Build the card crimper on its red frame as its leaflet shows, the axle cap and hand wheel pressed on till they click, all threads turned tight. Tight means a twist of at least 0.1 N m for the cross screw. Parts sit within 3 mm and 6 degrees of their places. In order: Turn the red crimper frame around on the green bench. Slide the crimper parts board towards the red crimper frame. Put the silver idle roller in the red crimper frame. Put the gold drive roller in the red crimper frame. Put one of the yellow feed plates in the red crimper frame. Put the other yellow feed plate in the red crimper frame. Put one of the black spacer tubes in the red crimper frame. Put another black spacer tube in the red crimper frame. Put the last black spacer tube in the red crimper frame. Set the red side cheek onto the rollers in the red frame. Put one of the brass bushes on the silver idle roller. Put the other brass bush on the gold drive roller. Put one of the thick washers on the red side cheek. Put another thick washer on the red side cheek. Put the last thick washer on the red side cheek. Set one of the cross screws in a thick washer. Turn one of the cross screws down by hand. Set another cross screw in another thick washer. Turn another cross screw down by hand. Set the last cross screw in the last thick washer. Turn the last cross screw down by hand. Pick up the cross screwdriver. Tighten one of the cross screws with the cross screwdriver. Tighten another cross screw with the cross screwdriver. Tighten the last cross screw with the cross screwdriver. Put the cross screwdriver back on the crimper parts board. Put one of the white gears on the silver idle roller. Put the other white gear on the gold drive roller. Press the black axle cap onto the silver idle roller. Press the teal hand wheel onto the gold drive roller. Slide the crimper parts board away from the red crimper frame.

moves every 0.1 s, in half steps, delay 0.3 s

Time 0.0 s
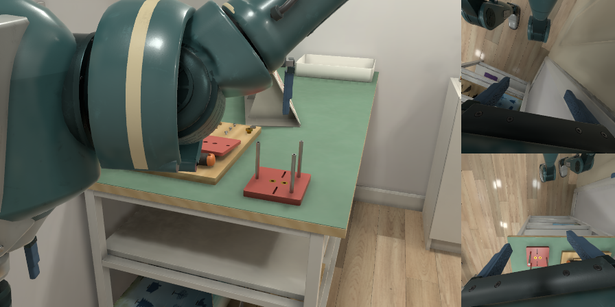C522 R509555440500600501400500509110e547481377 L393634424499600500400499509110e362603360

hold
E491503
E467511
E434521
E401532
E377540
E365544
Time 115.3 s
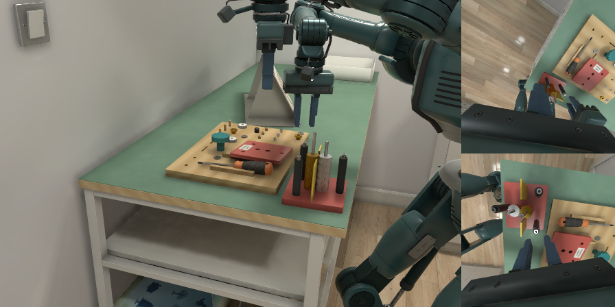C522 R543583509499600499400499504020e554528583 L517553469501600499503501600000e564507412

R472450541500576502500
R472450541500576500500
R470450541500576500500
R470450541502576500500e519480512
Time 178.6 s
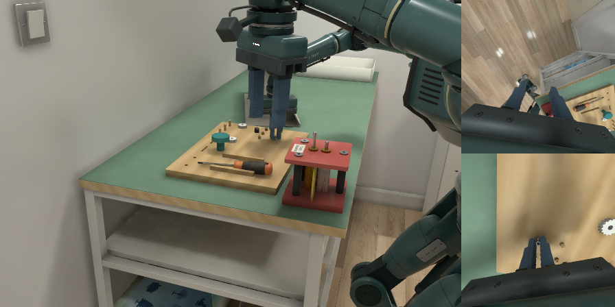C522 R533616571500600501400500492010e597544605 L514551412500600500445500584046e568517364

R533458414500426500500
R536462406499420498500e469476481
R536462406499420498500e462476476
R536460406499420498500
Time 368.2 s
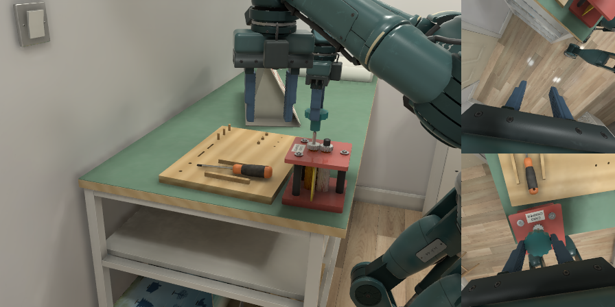C522 R548574494500600500530500595050e568511566 L515551413500600501600500507046e563528364

R500508500
hold
hold
hold
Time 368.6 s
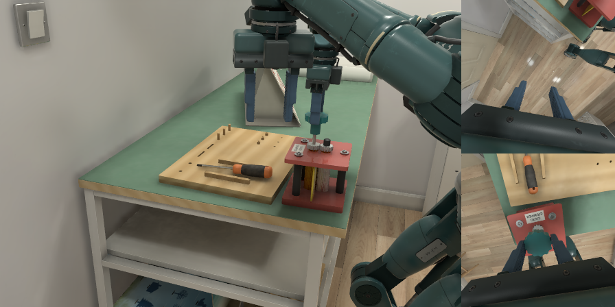C522 R548577494500600500530500595050e567512566 L515551413500600501600500507046e563528364

R500510500
R500520500
R500524500
R500522500
R502522499
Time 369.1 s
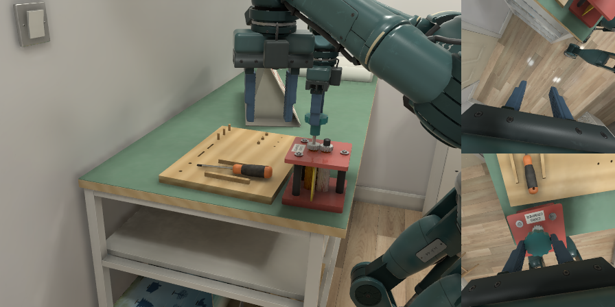C522 R548577494500600500530500595050e567513566 L515551412500600501600500507046e563528364

R502520499
R500520500
R500526500
R501528502499500498500
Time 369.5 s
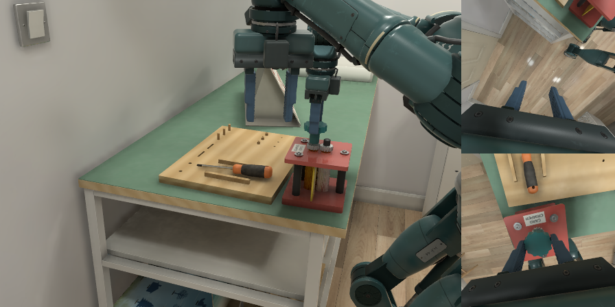C522 R548583494500600500530500595050e566515566 L515551413500600501600500507046e563528364

R501524502
R501510502
R502496499
R502492499
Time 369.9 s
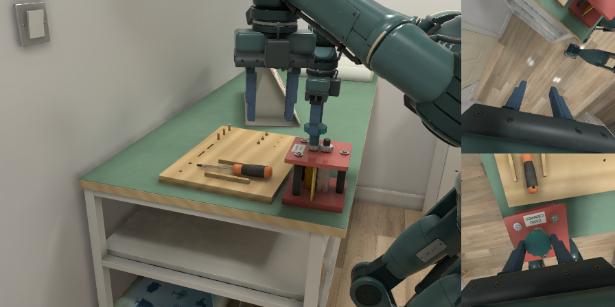C522 R548583494499600500530500595050e566515566 L515551413500600501600500507046e563528364

hold
hold
hold
R500498500 L501500513500486500460
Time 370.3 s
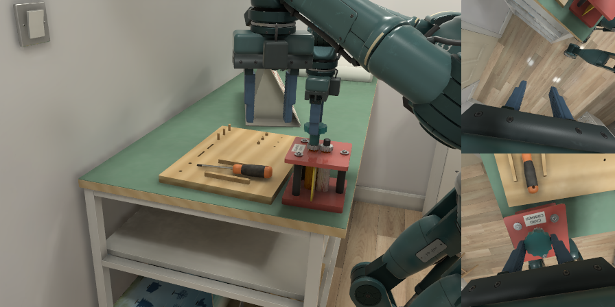C522 R548582494500600500530500595050e566515566 L514551412500600501600500507046e563529364

R500502500500500500512 L504502527500470500460e495480509
L504502533500464500460e496474511
R500498500 L505500531500466500463e496476511
R500476500 L505502529500466500500e492482512
